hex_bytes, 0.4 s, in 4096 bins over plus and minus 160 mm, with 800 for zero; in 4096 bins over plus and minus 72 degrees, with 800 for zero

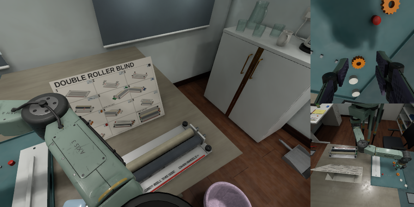R -675 499 128, -29 96 -5, -47 -19 -86, 46. Base. Head 2 45. Camera 1344, 0 70 71, 100 0 0

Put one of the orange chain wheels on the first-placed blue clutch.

67D8368B88B67E86F69E9800800800800800
